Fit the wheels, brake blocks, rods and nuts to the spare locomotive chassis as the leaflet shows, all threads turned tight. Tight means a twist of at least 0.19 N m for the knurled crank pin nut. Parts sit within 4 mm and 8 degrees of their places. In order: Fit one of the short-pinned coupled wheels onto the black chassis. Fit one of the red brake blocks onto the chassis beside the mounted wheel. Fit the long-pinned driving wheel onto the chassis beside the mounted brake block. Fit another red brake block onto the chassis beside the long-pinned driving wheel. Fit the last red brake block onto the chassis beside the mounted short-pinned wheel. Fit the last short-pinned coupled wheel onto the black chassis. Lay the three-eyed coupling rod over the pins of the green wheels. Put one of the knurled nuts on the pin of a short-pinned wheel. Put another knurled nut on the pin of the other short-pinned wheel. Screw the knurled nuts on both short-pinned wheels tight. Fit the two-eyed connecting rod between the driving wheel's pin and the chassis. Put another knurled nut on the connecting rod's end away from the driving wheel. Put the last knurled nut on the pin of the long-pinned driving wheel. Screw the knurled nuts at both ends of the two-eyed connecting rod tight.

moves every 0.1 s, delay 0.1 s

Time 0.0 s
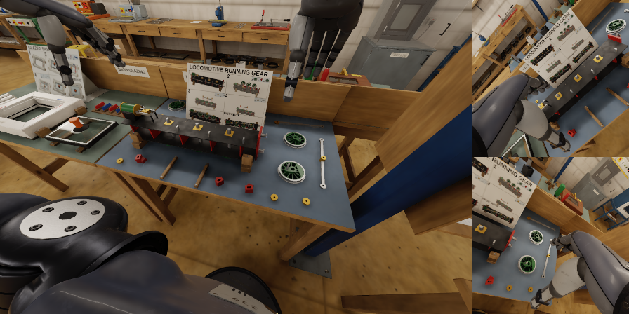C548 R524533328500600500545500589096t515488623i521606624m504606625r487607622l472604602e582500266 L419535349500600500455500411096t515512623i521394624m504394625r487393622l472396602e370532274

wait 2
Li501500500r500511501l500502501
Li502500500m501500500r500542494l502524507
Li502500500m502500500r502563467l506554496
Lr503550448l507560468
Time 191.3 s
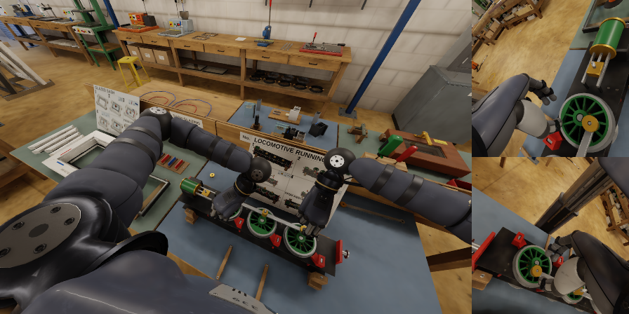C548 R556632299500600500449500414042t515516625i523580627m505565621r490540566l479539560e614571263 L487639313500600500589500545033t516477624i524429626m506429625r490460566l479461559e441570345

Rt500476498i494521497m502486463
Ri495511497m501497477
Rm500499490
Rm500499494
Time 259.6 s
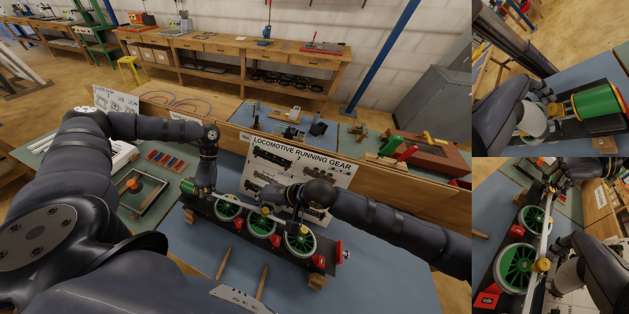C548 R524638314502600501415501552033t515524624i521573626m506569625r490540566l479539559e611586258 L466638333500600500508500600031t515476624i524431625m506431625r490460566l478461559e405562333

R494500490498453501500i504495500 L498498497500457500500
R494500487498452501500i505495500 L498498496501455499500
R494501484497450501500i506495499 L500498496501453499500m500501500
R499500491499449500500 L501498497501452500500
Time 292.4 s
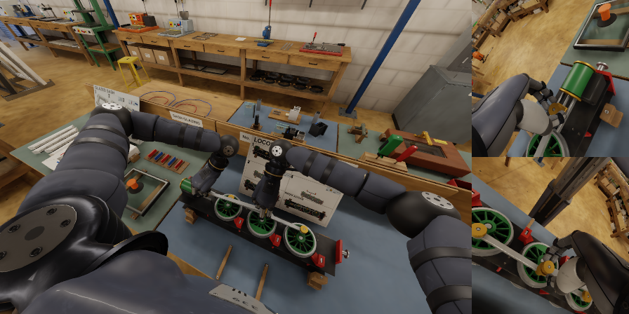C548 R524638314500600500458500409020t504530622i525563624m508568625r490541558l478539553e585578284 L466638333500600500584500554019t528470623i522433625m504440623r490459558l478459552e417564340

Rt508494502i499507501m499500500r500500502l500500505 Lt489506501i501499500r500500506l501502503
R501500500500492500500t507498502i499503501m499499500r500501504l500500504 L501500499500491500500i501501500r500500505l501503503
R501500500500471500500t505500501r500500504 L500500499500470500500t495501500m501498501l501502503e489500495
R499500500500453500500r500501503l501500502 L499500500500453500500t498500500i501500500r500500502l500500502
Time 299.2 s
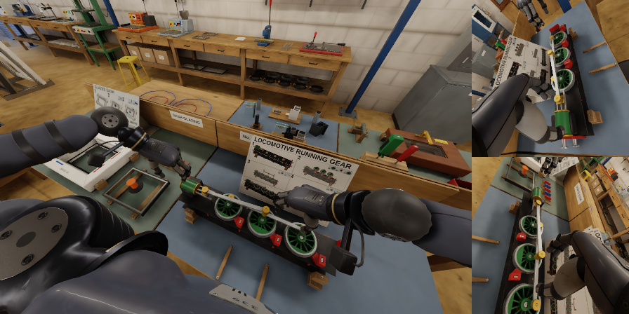C548 R534609295500600501431499573060t515509625i524584625m506584625r490540566l479539559e625563245 L445609329501600501401501511060t515491624i524415625m506416625r490460566l478461560e367555278

done
